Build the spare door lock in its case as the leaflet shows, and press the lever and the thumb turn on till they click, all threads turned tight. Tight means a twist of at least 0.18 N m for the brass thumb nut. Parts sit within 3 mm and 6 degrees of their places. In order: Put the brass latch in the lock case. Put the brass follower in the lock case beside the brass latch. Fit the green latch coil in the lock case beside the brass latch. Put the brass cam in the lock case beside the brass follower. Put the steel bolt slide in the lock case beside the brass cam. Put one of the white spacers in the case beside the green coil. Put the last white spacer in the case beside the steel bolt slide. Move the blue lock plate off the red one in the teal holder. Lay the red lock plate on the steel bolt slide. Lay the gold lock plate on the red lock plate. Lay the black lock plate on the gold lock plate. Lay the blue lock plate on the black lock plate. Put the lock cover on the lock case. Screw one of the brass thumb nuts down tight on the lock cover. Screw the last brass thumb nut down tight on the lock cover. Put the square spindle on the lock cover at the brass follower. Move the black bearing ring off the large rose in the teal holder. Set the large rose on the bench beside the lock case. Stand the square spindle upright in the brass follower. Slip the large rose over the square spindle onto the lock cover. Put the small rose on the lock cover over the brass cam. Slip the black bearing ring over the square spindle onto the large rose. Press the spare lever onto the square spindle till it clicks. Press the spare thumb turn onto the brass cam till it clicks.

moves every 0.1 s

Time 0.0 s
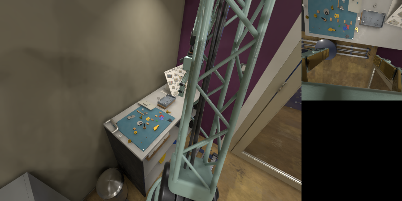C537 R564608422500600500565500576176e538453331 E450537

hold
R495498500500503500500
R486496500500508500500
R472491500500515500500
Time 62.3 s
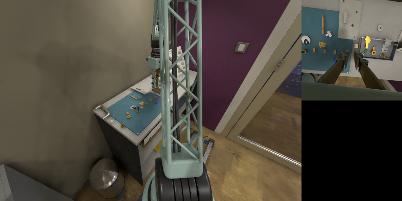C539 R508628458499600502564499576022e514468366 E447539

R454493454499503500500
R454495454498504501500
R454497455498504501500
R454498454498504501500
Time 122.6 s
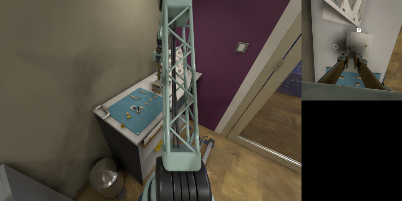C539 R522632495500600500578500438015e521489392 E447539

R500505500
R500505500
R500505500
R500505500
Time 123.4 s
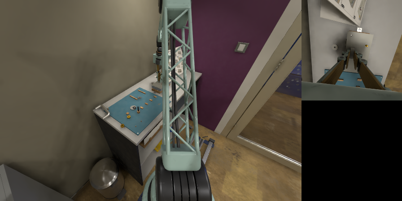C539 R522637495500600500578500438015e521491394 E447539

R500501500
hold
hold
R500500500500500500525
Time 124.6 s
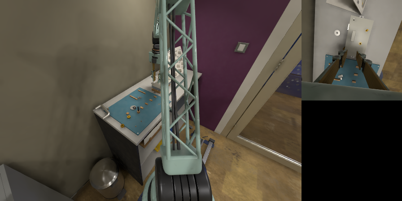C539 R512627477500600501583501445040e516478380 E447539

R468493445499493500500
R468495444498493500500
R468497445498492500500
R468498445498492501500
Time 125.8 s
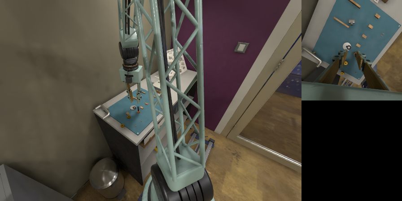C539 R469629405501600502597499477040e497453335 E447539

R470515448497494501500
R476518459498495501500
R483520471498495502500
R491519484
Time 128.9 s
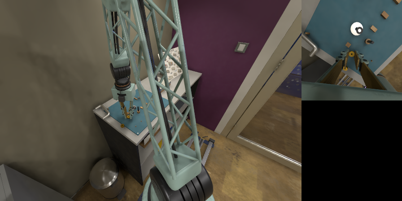C539 R460648389500600500599500485023e485458341 E447539

hold
hold
R500491500
R501480502
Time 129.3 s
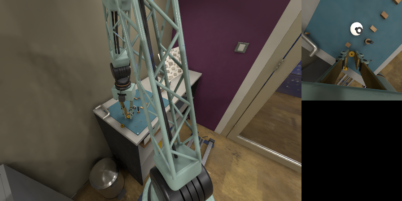C539 R460647389500600500599500485023e486457340 E447539

R507469510500499500500
R513464522500498500500
R520464536499497500500
R526468547500497499500
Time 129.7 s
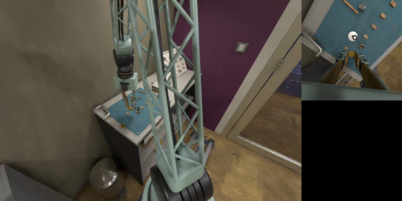C539 R465632398499600500599501488023e495453333 E447539

R530475554500497499500
R531479556501497499500
R532484558502497498500
R533487557502496498500
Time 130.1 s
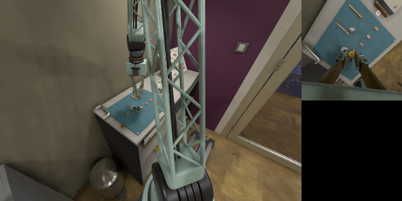C539 R478622421498600498600502492023e502455341 E447539

R533490558502496498500
R534492558502497498500
R533494559502497498500
R533495559503496499500
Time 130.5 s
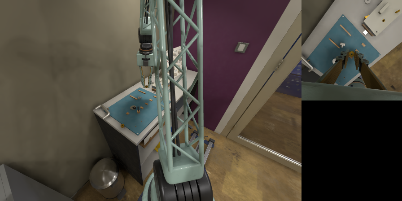C539 R493617446499600498600501498023e508461355 E447539

R533498559503496499500
R534499559502496499500
R534501559502497499500
R534503559503497499500
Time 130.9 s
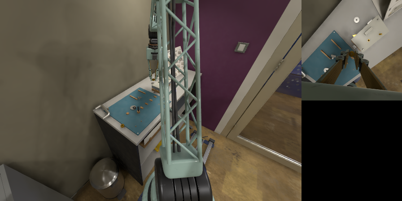C539 R508616470499600497600501503023e514471371 E447539

R533505559503497499500
R533507559503496498500
R533511558503496498500
R532515556503497499500
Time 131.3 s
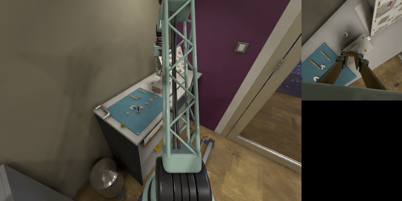C539 R522618495499600498600501509023e521486389 E447539

R528521549502498499500
R521525538503498499500
R512524522503498499500
R505519509
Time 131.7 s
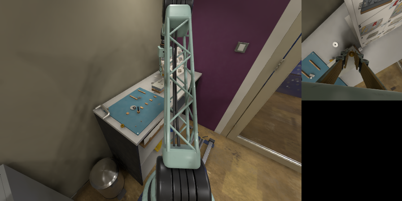C539 R531628511499600498599501512023e526501403 E447539

R501512503
R500507500
hold
hold
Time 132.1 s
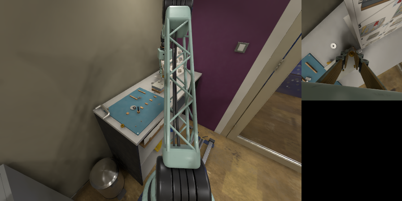C539 R532631511500600500599500512023e526501403 E447539

hold
hold
hold
R500501500
R500503500
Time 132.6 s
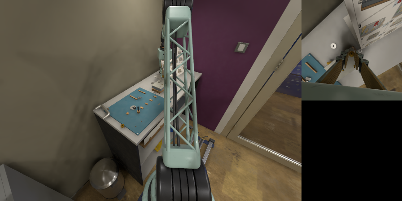C539 R532632512500600500599500512023e526501403 E447539

R500504500501500500500
R500505500
R500505500
R500506500
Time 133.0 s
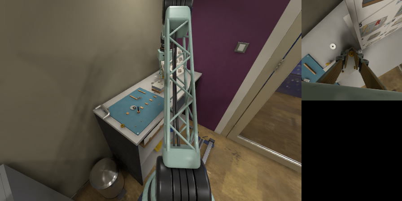C539 R532634512500600501599500512023e526501403 E447539

R500506500
R500505500
R500503500500500500500
R500501500500500500504
hold
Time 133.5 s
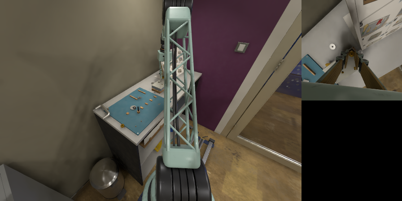C539 R532635512500600501599500512023e526502404 E447539

hold
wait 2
R500501500500511500500
R500502500500522500500
R500502500500526500500
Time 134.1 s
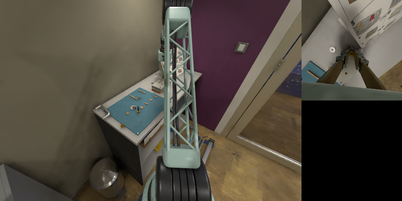C539 R532635512500600501600500491023e526502404 E447539

R500502500500525500500
R500502500500516500500
hold
hold
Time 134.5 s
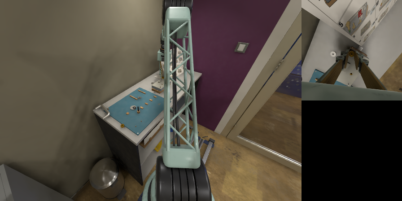C539 R532635512500600501596500473023e526502404 E447539

R500501500500500500510
R500501500500500500503
R500502500
R500503500499500500500
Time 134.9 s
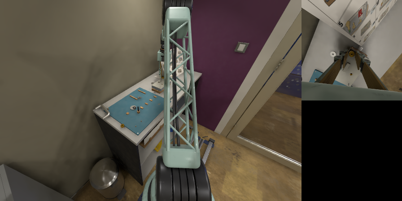C539 R532636512500600501596500473028e526502404 E447539

R499502501
R497501499
R495500488
R494499479
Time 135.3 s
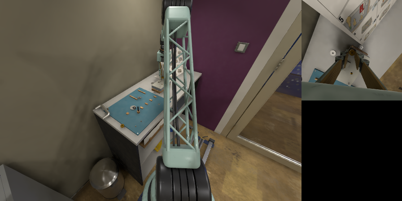C539 R531636510500600500596500473026e525502403 E447539

R499499486
R506499503
R511501520
R510501530
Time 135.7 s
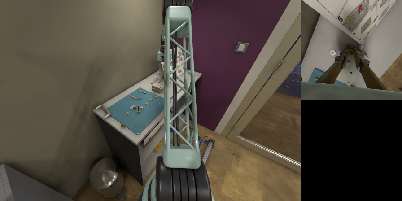C539 R532636512500600500596500473027e526501403 E447539

R507501528
R500500516
R493500497
R489500480
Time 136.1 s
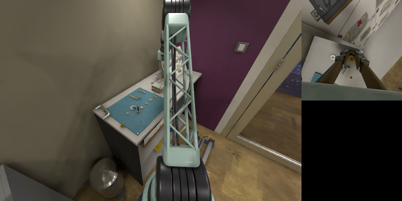C539 R532636515500600499596500473027e526508408 E447539

R490499470
R493499472
R500499485
R506499503
